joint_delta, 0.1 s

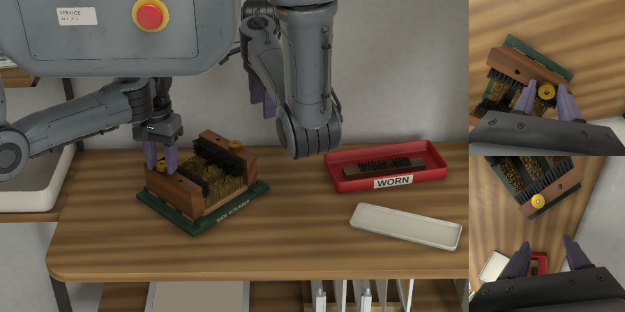R joints 2 4 -19 102 20 -103 64, 425 -169 189, 0 0 -100, 90 43 0, 60. L joints -6 6 -43 100 25 -91 -4, 308 46 113, 0 0 -100, 36 93 0, 39. Torso joints 605. Base. Camera -925 -237 985, 82 8 -57, 7 -100 -5

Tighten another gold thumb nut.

R500500500501500500500500 L523497454482679495636500
